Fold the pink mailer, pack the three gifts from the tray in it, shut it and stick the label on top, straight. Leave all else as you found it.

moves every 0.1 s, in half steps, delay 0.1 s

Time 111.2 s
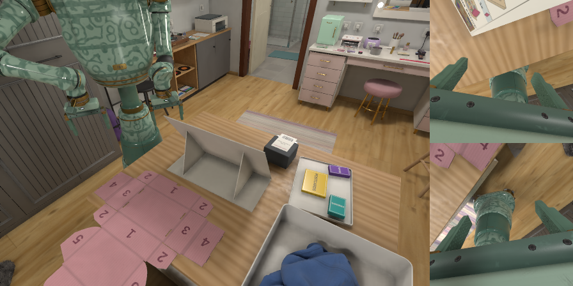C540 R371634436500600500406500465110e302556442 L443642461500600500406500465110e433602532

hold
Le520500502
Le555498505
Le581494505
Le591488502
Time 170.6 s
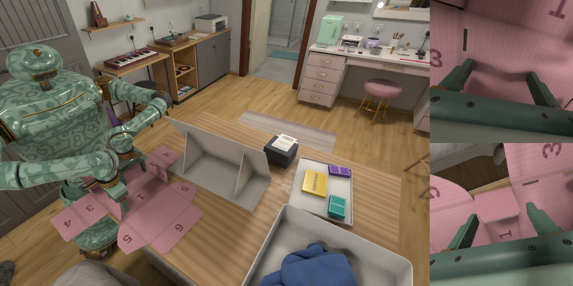C540 R405674376494600506423491563097e339613354 L406683416501600499438500421093e433628484

R471506467
R468512477
R472502494
R478486507
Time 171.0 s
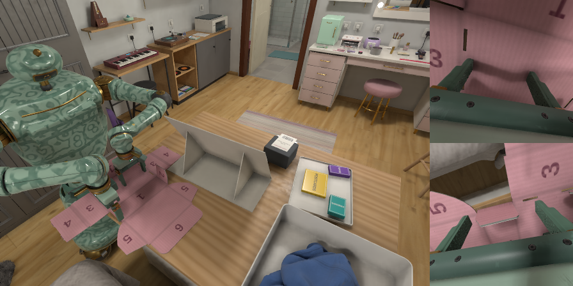C540 R398675371494600506423492563110e332613349 L406683416500600499438500421093e433628484

R481472515
R481468515499500498500
R475468520
R470470527
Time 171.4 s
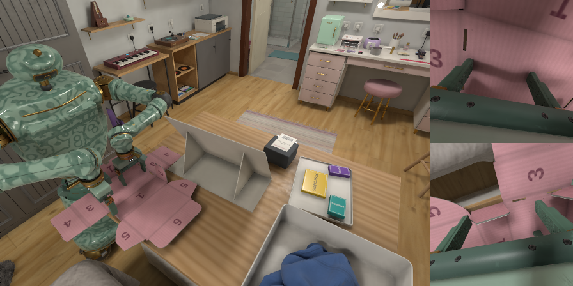C540 R394668374497600504423495563110e328608347 L406683416500600499438500421093e433628484

R462480533
R458488537
R453496537503500507500
R453504537506500511500
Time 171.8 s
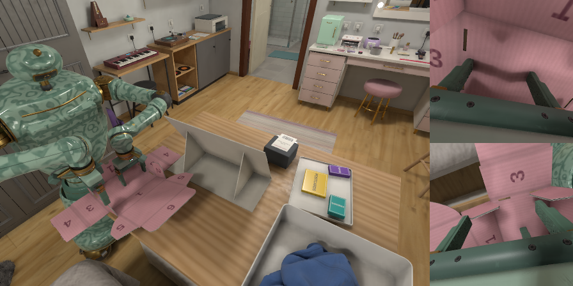C540 R386662380498600503423496564110e323605345 L406683416501600499438500421093e433628484

R456512535510500512500
R461518531511500514500
R467522526514500517500
R475522520515500519500
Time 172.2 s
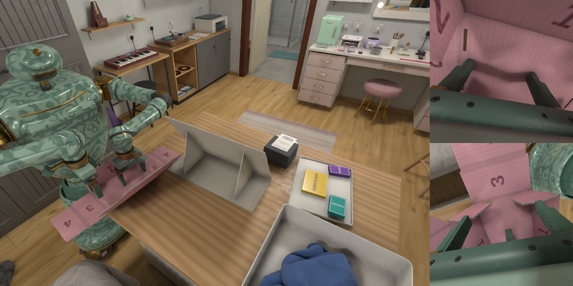C540 R379662386493600506423491563110e321606344 L406683416501600499438500421093e433628484

R486522511
L501530502
hold
hold
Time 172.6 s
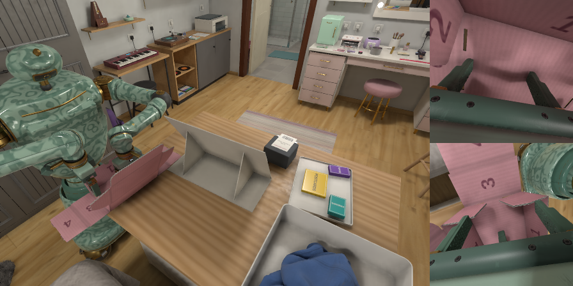C540 R377662388491599509423487563109e321606344 L406683416501600499438500421093e433628484

R499522498
R499526498500500503500
R499530498495500497500
R500530500492500493500
R500528500492500493500
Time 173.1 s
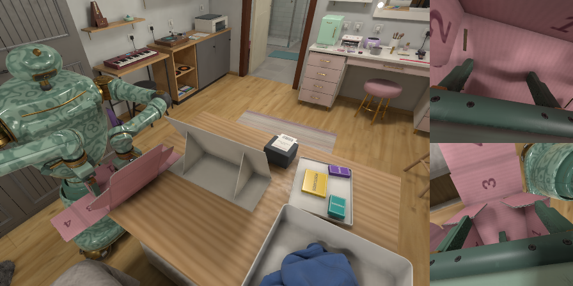C540 R377663388496600503423495564109e320606344 L406683416501600499438500421093e433628484

R502524499498500497500
hold
R503522500
R502524503505498506486
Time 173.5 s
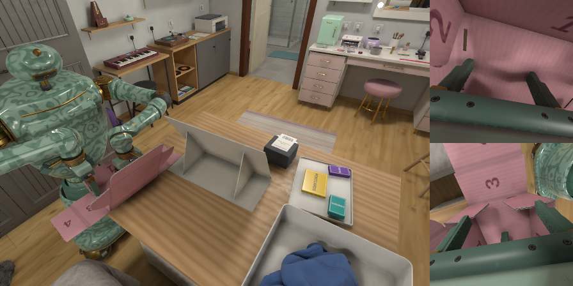C540 R377664388501600499423501564110e320606343 L406683416501600499438500421093e433628484

R504526505507498509500
R507528505509500511470
R509528505509500511500
R507524505509500511485
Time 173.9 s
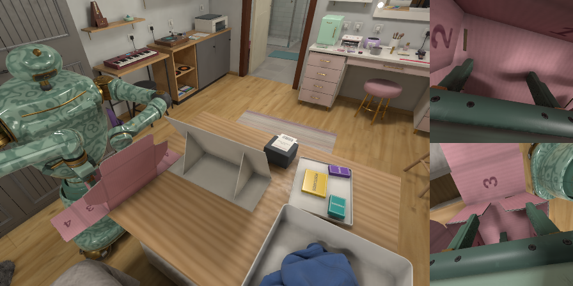C540 R377665389498600502423497564077e321607344 L406683416501600499438500421093e433628484

R508526504510498512500
R507522502510498512489
R507522499
R504518499504500505500
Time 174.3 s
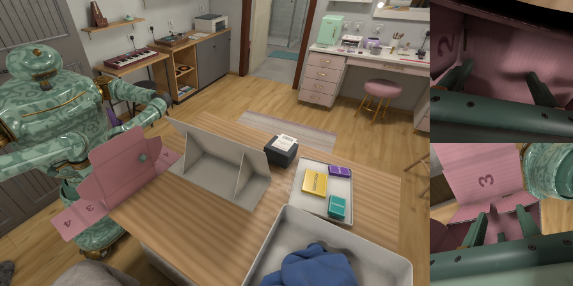C540 R378667391490599508424487563049e324609345 L406683416501600499438500421093e433628484

hold
hold
R503520498
R503520498499500498500
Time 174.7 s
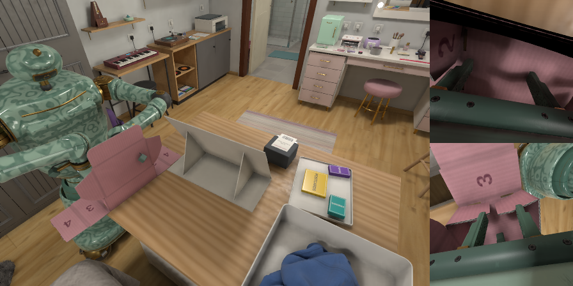C540 R378667391489599509424486563049e324609345 L406683416501600499438500421093e433628484

R502518496498500497500
R502518496
hold
R502520496498500501500 L501530502
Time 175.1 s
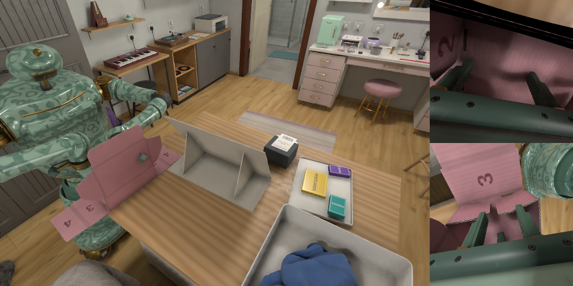C540 R378667391491599508424489563049e324609345 L406683416501600499438500421093e433628484

hold
hold
L504496502
L506490508501498502460
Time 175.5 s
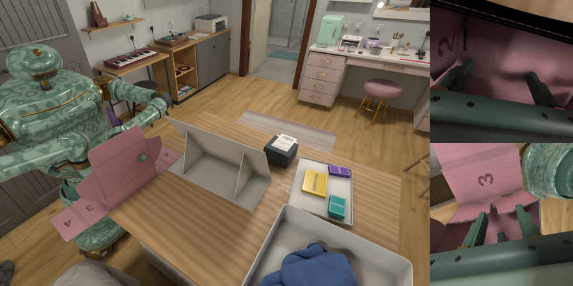C540 R378667391491599507424489564049e324608345 L406683417501600499438500421093e433628484

R500520497 L509482518501498502460
L512474524500500500460
L514452527500500500461
L511432530500500500460
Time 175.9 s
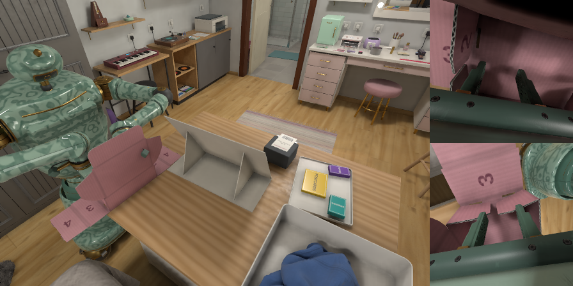C540 R378667391491599507424489564048e324608345 L409677421500600499439500421022e435622489

L507426525503500500478
L502432519
L507436531501506502500e503462533
L516440552500514500500e507474553
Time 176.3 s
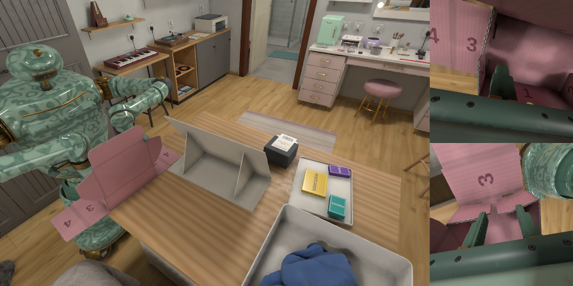C540 R378667391491599507424489564048e324608345 L410662427500600500438500422000e436612494

L529462572500524500500
L537490581501534502500
L545512585502540503500
L549524581503540500500
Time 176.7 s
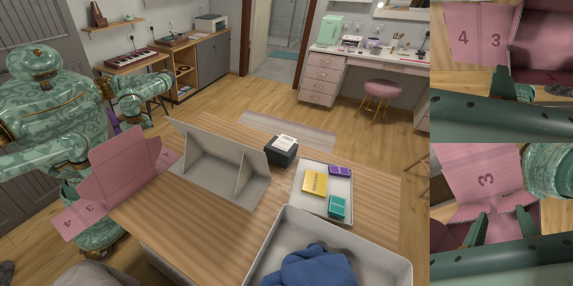C540 R378667391491599507424489564048e324608345 L417658443500600499422499437000e438613512

L553536576503540500500
L555542569501540502500
L557546567501540502500
L554546567503540500500
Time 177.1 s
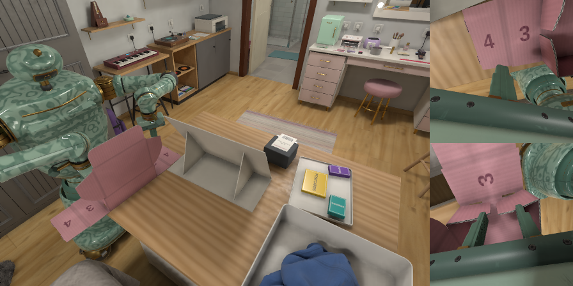C540 R378667391491599507424489564048e324608345 L428665459499600500407499462000e436622529

L547556559503540500500
L540566547500538500500
L527564530500528500500
L512552516500516500500
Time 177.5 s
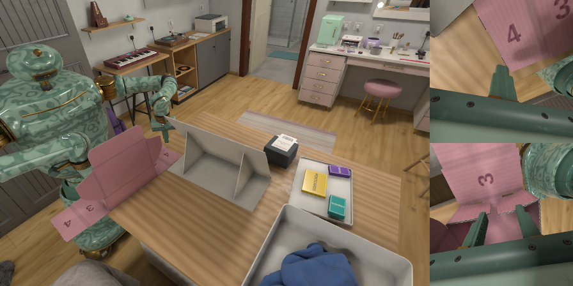C540 R378667391491599507424489564048e324608345 L436676469499600500401499485000e433628538

L502536503
L502524499
L500518497
L500514497
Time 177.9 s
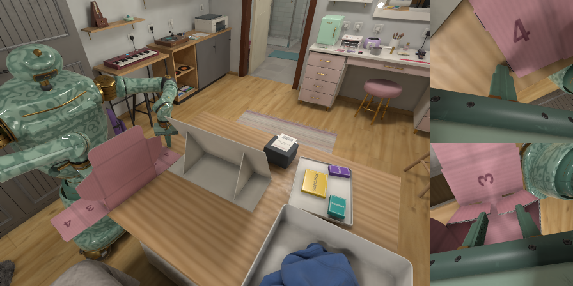C540 R378667391491599507424489564048e324608345 L436684470499600501401499490000e431633541

L499508498
hold
hold
R500520497500498500500
R500518497498498497500
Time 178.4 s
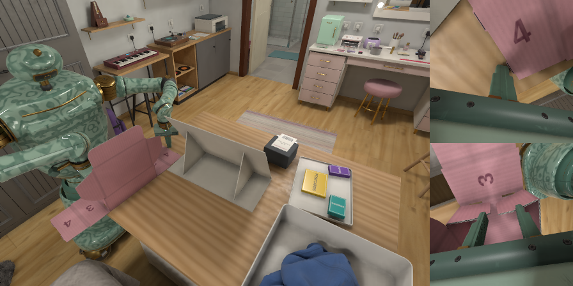C540 R378667391492599507423489563048e324608345 L436684470500600500401500490000e431633541

R500518497496500495506
hold
hold
hold
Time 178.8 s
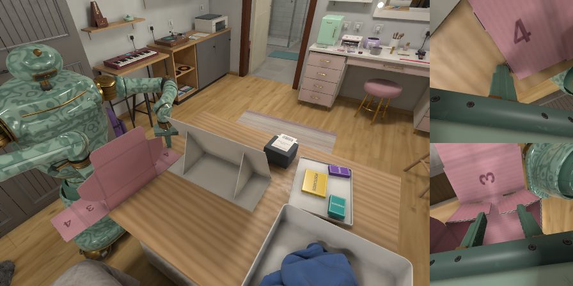C540 R379667391494600505423492564053e324608345 L436684470500600500401500490000e431633541

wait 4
L514504489e503514488
L525504480e507514477
L522504477
L508504481
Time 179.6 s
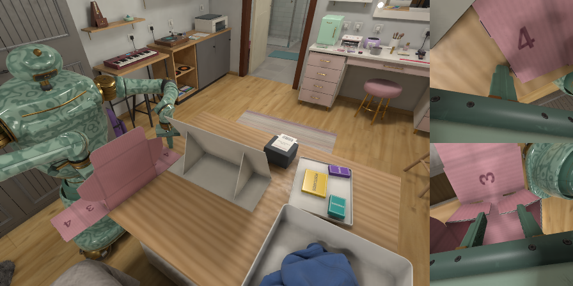C540 R379667391494600505423492564053e324608345 L439684467499600501401499489000e432635538

L499504486
L496504488
L497498490
L498490491
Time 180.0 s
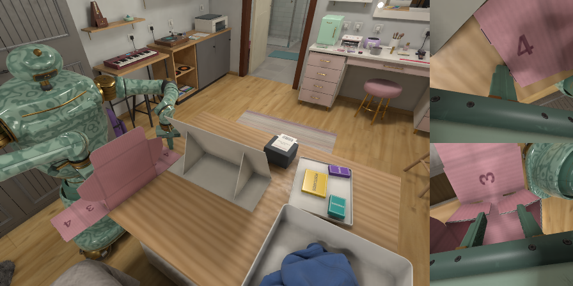C540 R379667391494600505423492564053e324608345 L439684466500600501401500489000e433635536

L495478491
L494468489
L489462486
R499518496 L486460483
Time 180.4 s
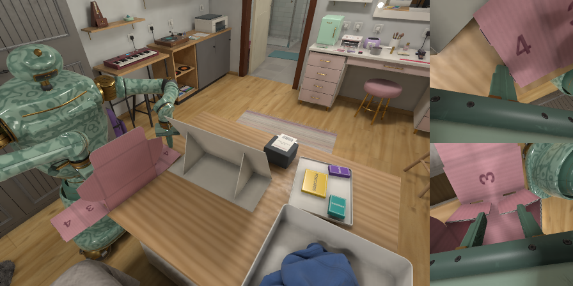C540 R379667391494600505423492564053e324608345 L439678465500600501401500489000e434632535

R499520496 L481460477
L482462474500500500500
L479466473
L479474473
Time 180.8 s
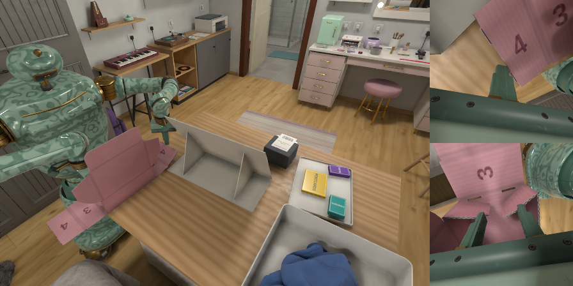C540 R379667390494600505423492564054e324608345 L435671460500600501401500489000e435627530

R497518500 L478494472
L476514473
R497520500 L480530478
L482546481498502501500
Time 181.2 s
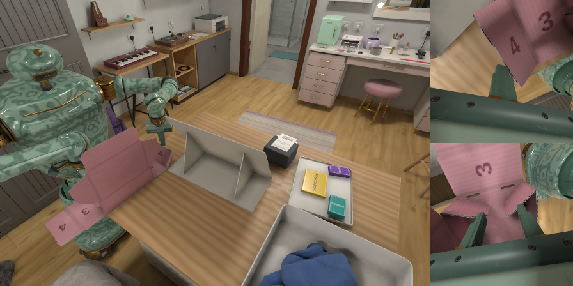C540 R378667391493600505423491563054e324608345 L432672456500600501401500489000e436628526

R502500499 L503494500500500500500
hold
hold
hold
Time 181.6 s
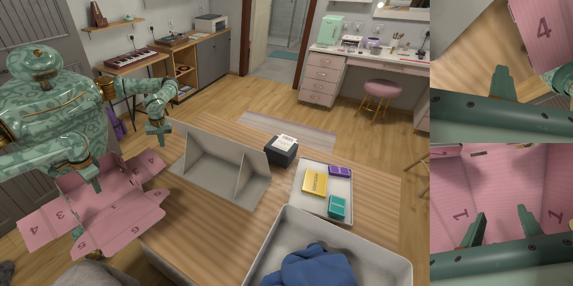C540 R378667391494600505423492564054e324608345 L432671456500600501401500489000e436627526

L502502499
hold
hold
hold
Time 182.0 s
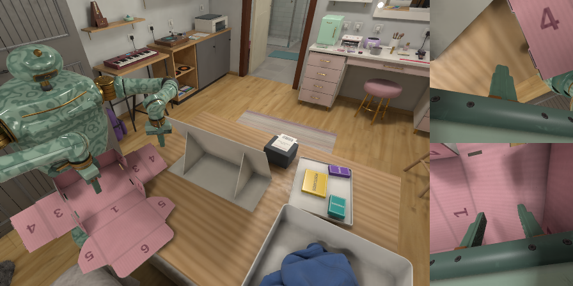C540 R378667390494600505423492564054e324608345 L432671456500600501401500489000e436627526

hold
hold
R494518505498502497500 L495478509499488498500
R490538510495504494500 L487456516495478497500
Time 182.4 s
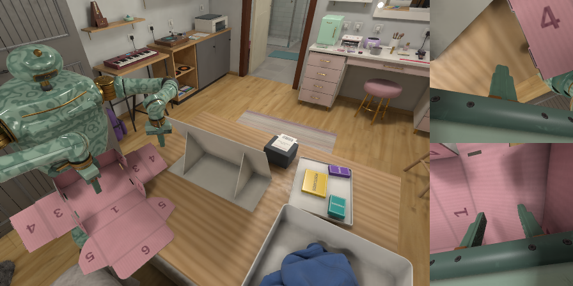C540 R378669391494600505423493564054e324609345 L432670456500600501401500487000e436626527

R490546510494506492500 L474438516493472498500
R491544507494506492500 L461438508493472498500
R494542505495504494500 L448454486495472497500
R495536504 L437476466496474498540
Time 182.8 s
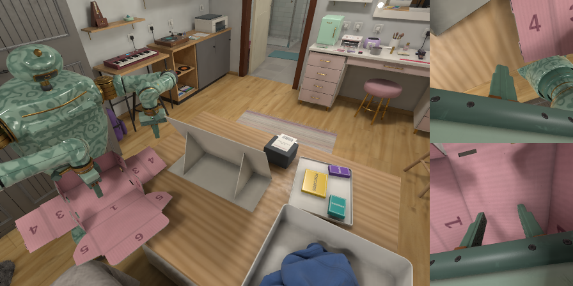C540 R377677392499600501426499567054e323613344 L426659458503600497405502469000e436619530

R497530502 L433490454494472499540
R498524501 L433494451493472498540
R498518501 L432496450493472498513e505482429
R498514501 L432496447493472498500
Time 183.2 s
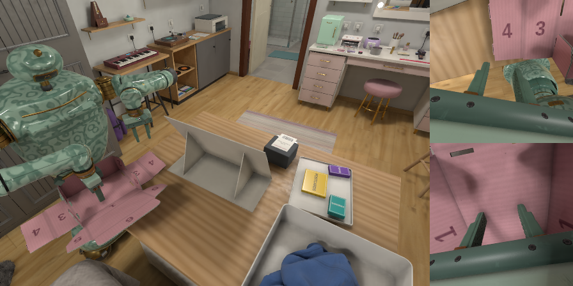C540 R376684393500600500426500567054e324617344 L410657447506600493414502449044e437612516

L433500448493474498500
L435502447493474498500
L438506445493472498500
L443508445493472498500
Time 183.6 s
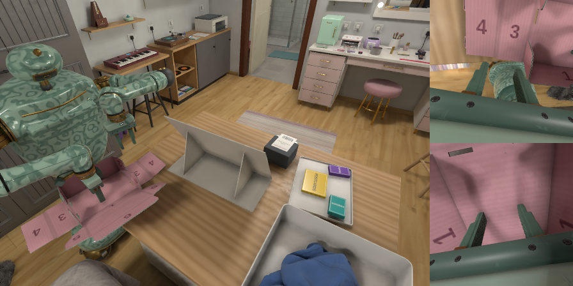C540 R376684393500600500426500567054e324617344 L397657436510599490426500433044e435606498

L455508454492472499500e483488434
L468508464492474499500
L484506480494484499500
hold
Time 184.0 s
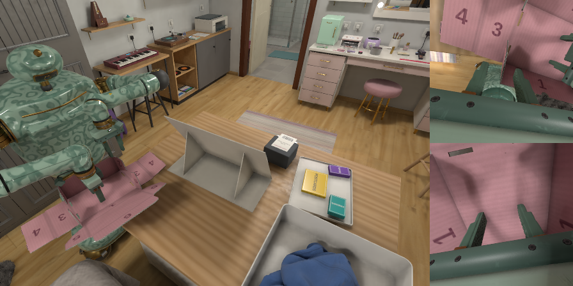C540 R376684393500600500426500567054e324617344 L390659428513598488439498421044e432603487

hold
hold
hold
L499516498500500500494
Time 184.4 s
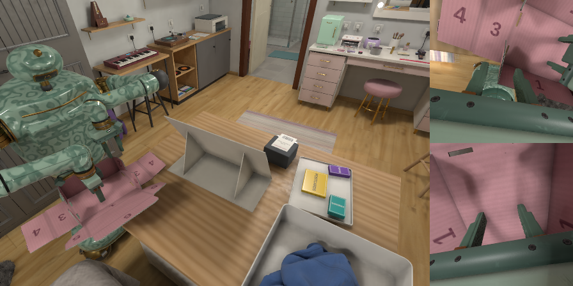C540 R376684393500600500426500567054e324617344 L390659428513598487439498421044e432604487

L498534497
L499546496
L503546495500500500494
L505538496
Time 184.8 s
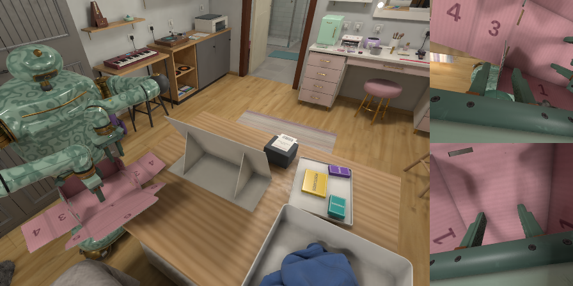C540 R376684393500600500426500567054e324617344 L390667427513598488439498421032e433609486

L503526498500500500494
hold
L500502500500500500494
hold
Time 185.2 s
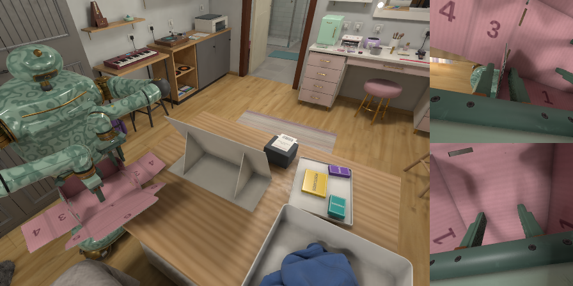C540 R376684393500600500426500567054e324617344 L390671427513598488439498421020e433612485

L500500500500500500494
hold
L500500500500500500495
hold
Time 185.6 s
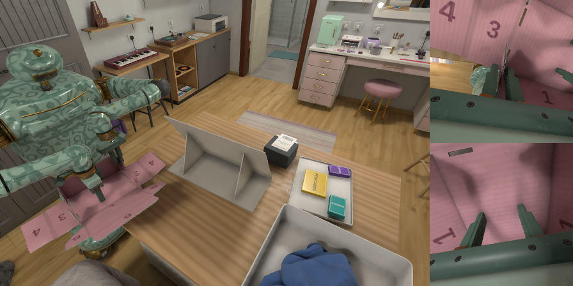C540 R376684393500600500426500567054e324617344 L390671427513598488439498421007e433612485

L498500501500500500497
hold
hold
hold
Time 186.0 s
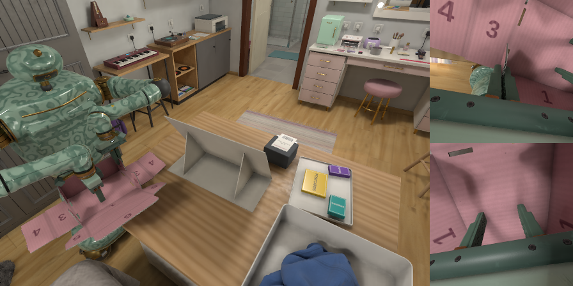C540 R376684393500600500426500567054e324617344 L390671427512598487439497421003e433612486

R499504498 L501500502502500499497
R499498498
R499496493502498499495 L501500502503496498500
R500494484508494494500 L500500503503490498504e495496491
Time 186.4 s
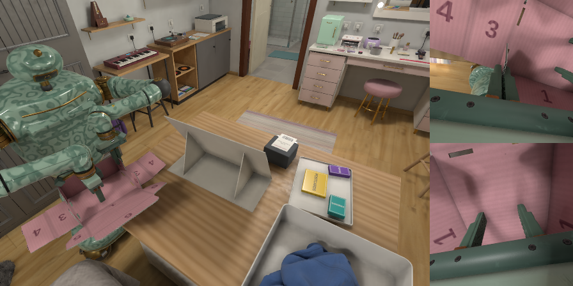C540 R376684392500600501425500567053e323617343 L390671427511598487439496421003e434613486

R504496479511488491494 L501500504503486498500
R511498478512486490494 L505500506502482499500
R524498486512486490494 L514500514502482499500
R536498497512488490494 L524500524502482499500
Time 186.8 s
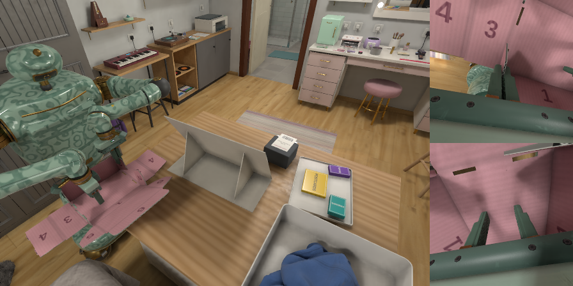C540 R379683388507599510420500559041e317619341 L391671428513598488448497415003e434611487

R539498504512490490494 L532500533502486499500
R538498513514494492494 L537500540502490499500
R535498515514496492494 L537500542502494499500
R532498518514498492495 L537500542502496499500
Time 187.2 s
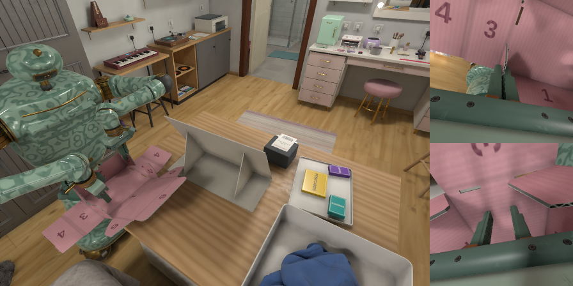C540 R387683390512597520416499555029e319622341 L398671436514598489455497411003e436611497

R525498516512500490494 L531500539502496499500e508508552
R517498509512502490494 L525500534e504506540
R508502504511504491500 L516500520e503502526
R503508500 L507498509e500502510
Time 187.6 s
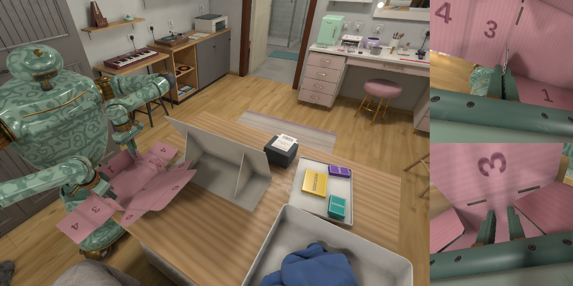C540 R391683392518594528417500556020e318626341 L404671442514598489456497410003e437613507

R498510501
hold
hold
L502500499503500500522
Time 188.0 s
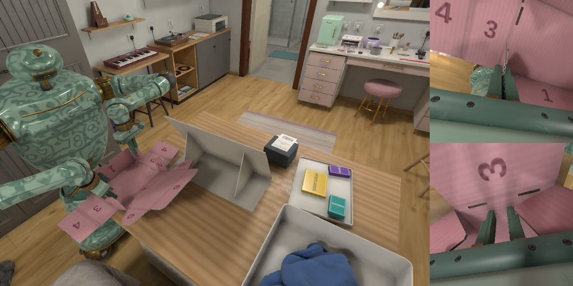C540 R391683392520594529417500556020e317627341 L404671442514598489456496410003e438613507

L509500495
L532500485507502505500
L554502472512506511500
L560506457515512519500
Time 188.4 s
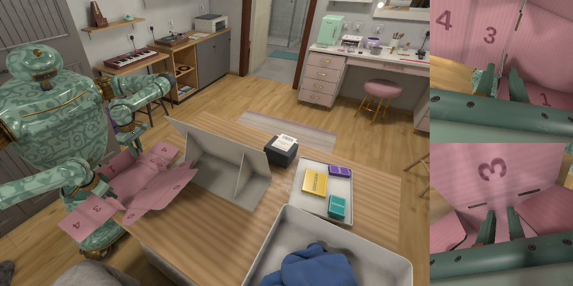C540 R391683392520594528417500556020e318627341 L410671439510599494455499411025e438614507

L548512448513518520520
L515524442508514514500
L482536443504506505540
L468540447
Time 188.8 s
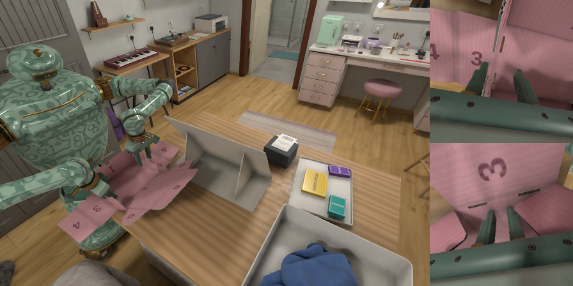C540 R391683392520594529417500556020e317627341 L415675430499600500447500415059e437618500

L471538454
L481530469
L489522486
L498516497e499520498
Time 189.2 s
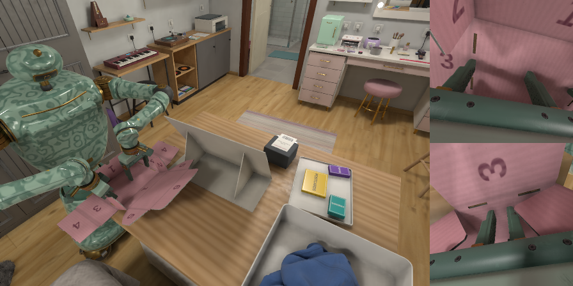C540 R391683392520594529417500556020e318627341 L410682422500600501447501415085e435622489

R499506498 L497516500
R499482498 L500516500
R501452494500498503500 L500522500
R503422488493496508500
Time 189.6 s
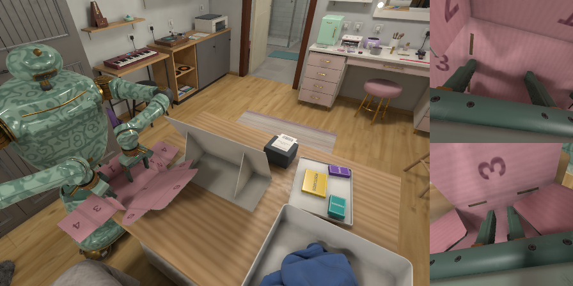C540 R391678392519594528417500556020e318624341 L410683421500600500447500415084e435625489

R509412480486492514540
R523416461479494519540
R533430445476496522540
R541462439474498526540
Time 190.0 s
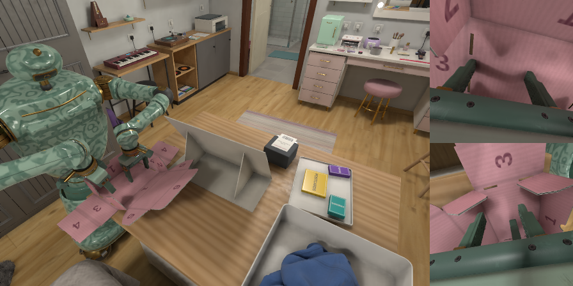C540 R395662384506598516415497553065e325609346 L410683421500600500447500415084e435625489

R542494443474498526540
R527526463481500518515
R507544484
R488540502 L500522500
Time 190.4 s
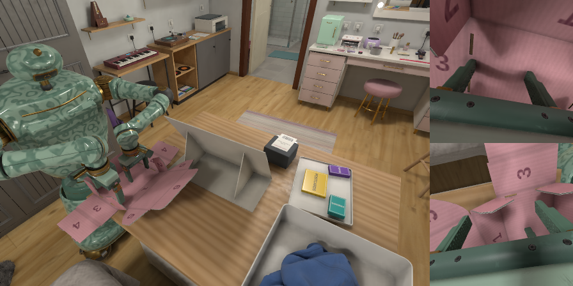C540 R400664377493600504416492553110e335605353 L410683421500600500447500415084e435625489

R478520510
R471502518
R466492522
R459492525502500503500
